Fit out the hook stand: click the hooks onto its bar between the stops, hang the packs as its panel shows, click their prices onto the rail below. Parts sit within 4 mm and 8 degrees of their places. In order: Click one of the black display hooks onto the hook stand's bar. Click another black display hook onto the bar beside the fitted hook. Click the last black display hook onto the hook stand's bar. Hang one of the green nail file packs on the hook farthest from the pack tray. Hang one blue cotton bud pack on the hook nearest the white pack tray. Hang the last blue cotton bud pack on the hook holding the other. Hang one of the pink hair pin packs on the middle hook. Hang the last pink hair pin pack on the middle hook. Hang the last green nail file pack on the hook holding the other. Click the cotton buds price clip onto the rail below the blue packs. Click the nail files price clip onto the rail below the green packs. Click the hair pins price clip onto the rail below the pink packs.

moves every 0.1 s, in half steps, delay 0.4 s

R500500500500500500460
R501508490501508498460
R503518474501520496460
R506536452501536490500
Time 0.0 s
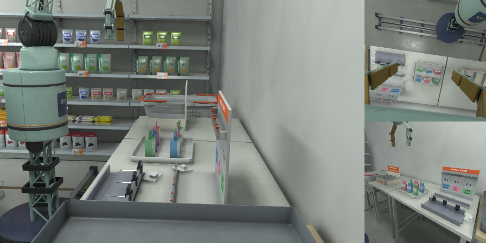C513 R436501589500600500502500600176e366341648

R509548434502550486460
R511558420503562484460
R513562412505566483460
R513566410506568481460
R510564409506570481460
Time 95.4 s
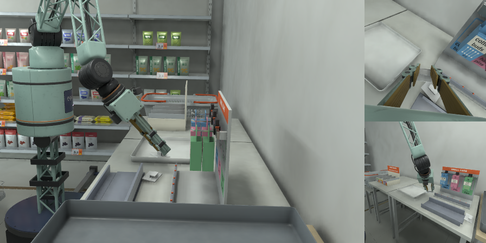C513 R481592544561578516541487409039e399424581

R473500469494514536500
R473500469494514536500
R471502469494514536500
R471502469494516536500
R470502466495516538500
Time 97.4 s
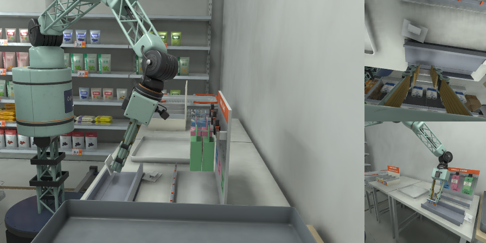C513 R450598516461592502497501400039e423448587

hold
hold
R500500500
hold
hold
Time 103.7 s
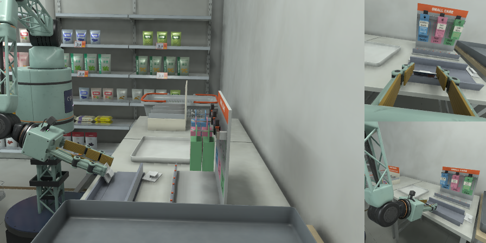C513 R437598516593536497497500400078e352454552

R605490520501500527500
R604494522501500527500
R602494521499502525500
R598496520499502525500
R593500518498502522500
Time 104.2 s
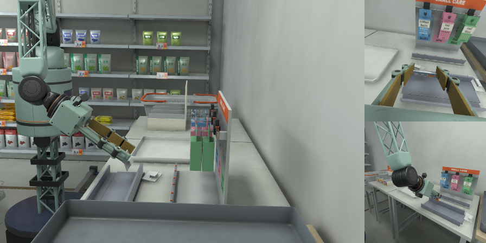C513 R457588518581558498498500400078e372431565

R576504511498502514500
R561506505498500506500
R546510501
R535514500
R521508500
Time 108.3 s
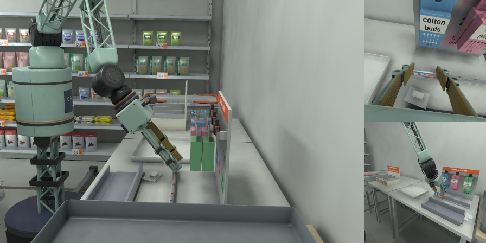C513 R495597524564577498498500400078e406434580

hold
hold
R490480497
R481462493500502500462
R471456479499514502500
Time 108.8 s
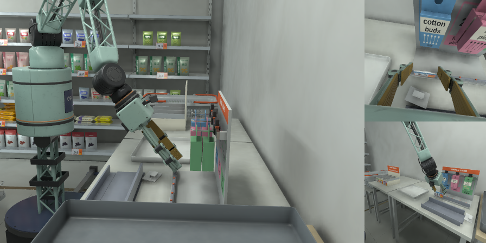C513 R495596524563577499498500400090e406433581

R469472464502526507500
R469488447501536511500
R469500435501540513500
R472508432499544512500
R472508430499546510500
R472508430497548510500
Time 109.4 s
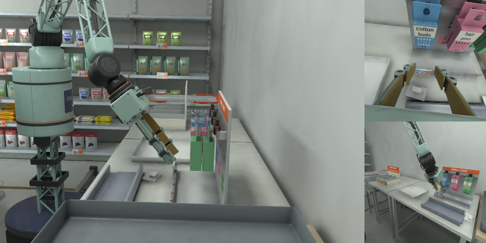C513 R490589520562578493488500401062e402425582

R473508428495548509500
R473508428495548509500
R473506426496548507500
R473506426494546507500
R476508431494544507500
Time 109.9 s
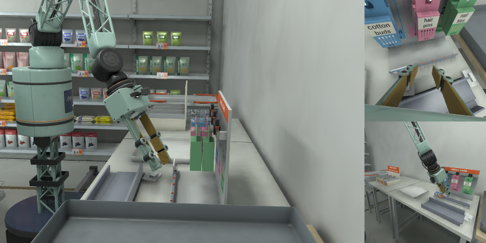C513 R482590503549583473452500412052e404424584

R479504427493544504500
R479504427493544502500
R479502427491546502500
R479506429492546500500
R479506429492544500500
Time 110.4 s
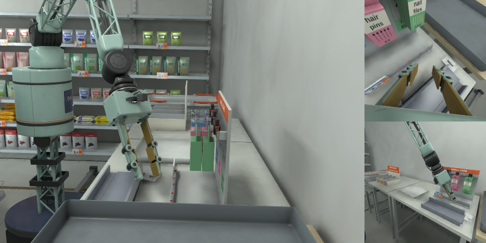C513 R475593486531584455422495438052e408429584

R474506430492544500500
R477506435490542497500
R481506444488538497500
R484504456490530497500
R490506470492520498500
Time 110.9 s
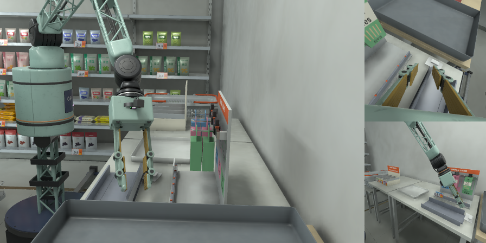C513 R468594468511582444404494472052e412439582

R495502482494512498500
hold
hold
hold
hold
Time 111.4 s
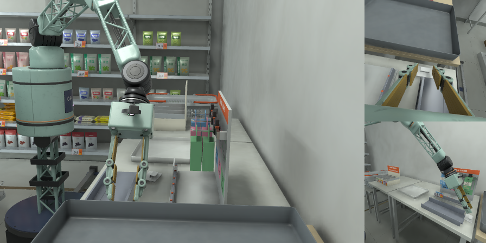C513 R464596456497580440400497501052e415451580

R498514491501500496500
R497526482502500494500
R495536480502500494500
R498532485
R498530491
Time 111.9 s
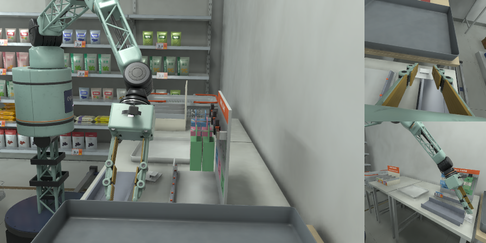C513 R463596455496579438400497503052e415452580

R500528492
R502514494
R501506498
hold
R500500500500500500482
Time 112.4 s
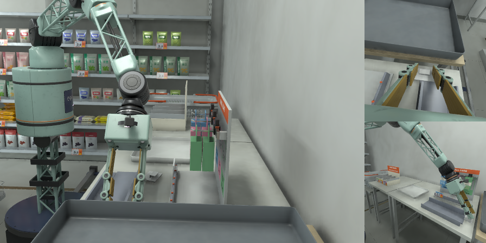C513 R463604451498580440400500504052e414459576

hold
hold
hold
hold
hold
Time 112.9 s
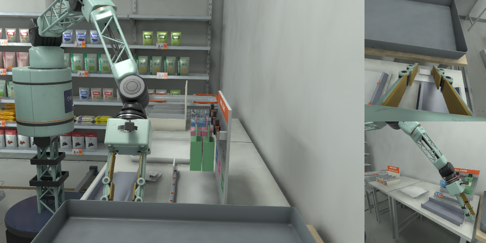C513 R463606451498579439400500503052e414462576

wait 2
R500478500
R500454500
R499434502
R499434504500498500500
R495448511500488500500
R493462517498476499500
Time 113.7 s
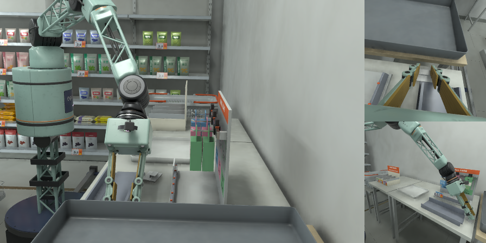C513 R463605450498579439400500504039e414461576

R492482521501466498500
R491496523504462495500
R491502524504460493500
R489508530509458492500
R488510534510454493500
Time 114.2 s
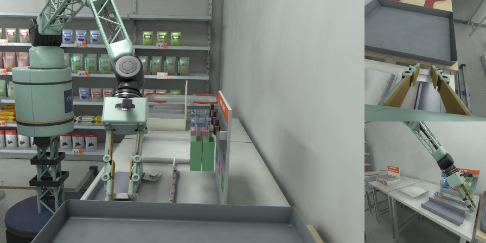C513 R462590452503578438400500495039e410445578

R488512536513452491500
R488510534515456492500
R486512535516460496500
R486512535517460499500
R487510532516456501500
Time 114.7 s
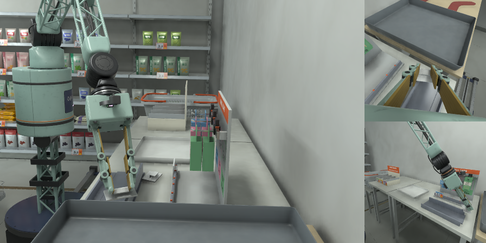C513 R461590458527579446408504460039e398436575

R489510530518454503500
R487510532519454507500
R487510532516452515500
R489510532515452521500
R488512534514452531500
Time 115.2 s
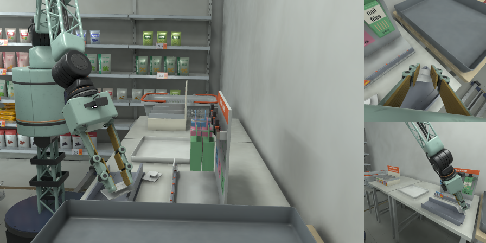C513 R458592467545583468428512431039e386436569

R486512533512454539500
R486512533510456546500
R487512532506460552500
R487510530502466557500
R488512528499470562500
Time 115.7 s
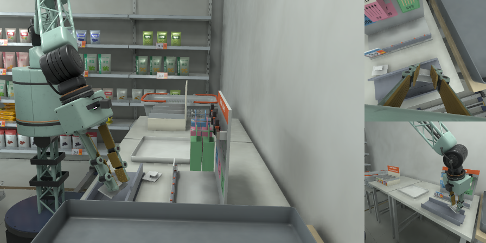C513 R455594475538592498461514409039e385446564

R489512524494476563500
R491514518491480560500
R491516516491486547500
R492524514493492531500
R488530513
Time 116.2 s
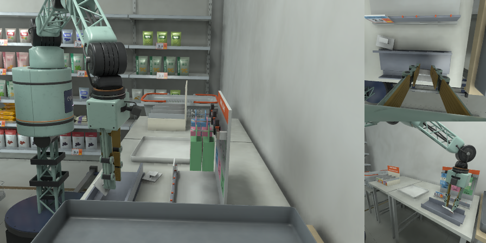C513 R450597483494599509488508401039e402462569

R488536507
R489530503500500500500
R491520502500500500521
R494510500
hold
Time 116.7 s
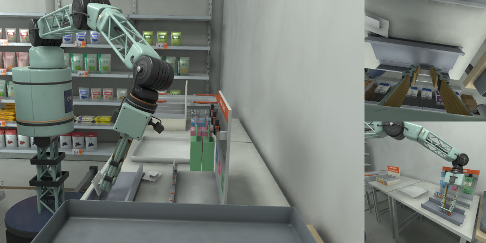C513 R447601487461592501497500400039e417478575

hold
hold
hold
R498492499499500489532
R494484500500500479500
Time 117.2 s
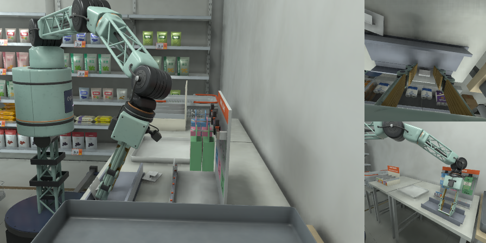C513 R445606488461592501497500400060e417479575

R489472501499500466500
R489474501500500458500
R487470502499500454500
R485472500500500450500
R485478500500500448500
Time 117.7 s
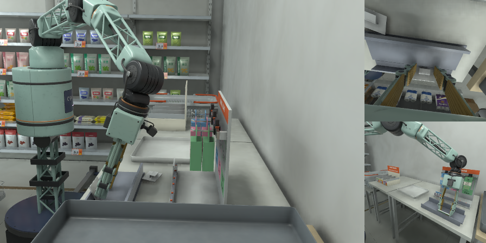C513 R444604488469595500497500400070e414471574

R484482499500502448500
R485486500501502452500
R487490501502500457500
R488494499501500459500
R488496499501500459500
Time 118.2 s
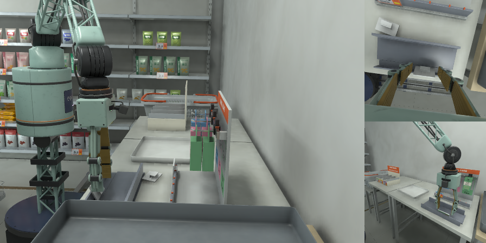C513 R441599488508600499498499400092e396441571

R488498499500500458500
R490500499500500456500
R490502499501500454500
R488502499499500452500
R488504497498500449500
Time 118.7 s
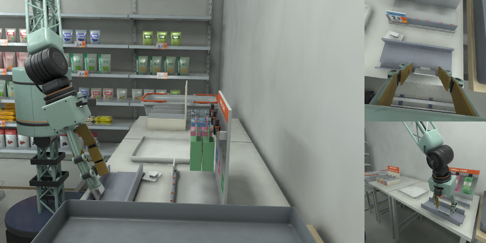C513 R438597488542591498497499400092e377433566

R488504497498500449500
R490504497500498450500
R492502498500498458500
R494502498499500466500
R498500499500500479500
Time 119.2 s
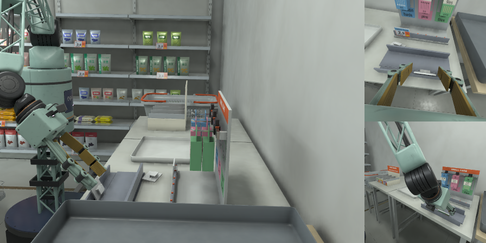C513 R435597488572569497497499400092e361441558

hold
R500500500499500496500
hold
hold
hold
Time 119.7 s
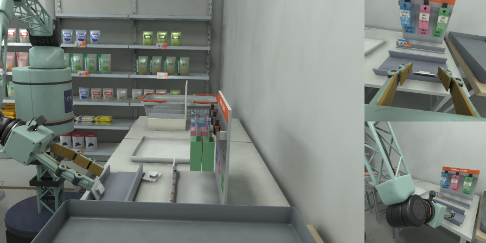C513 R434598488588548498497500400092e350456551

R502508501500500494500
R504514501499500487500
R504518501500500485500
R504514501500500485500
hold
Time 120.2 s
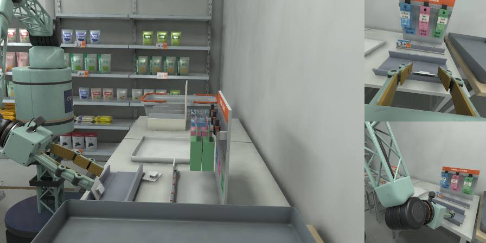C513 R434598488588547497497500400092e349457551

hold
hold
R500502500500500500480
hold
hold
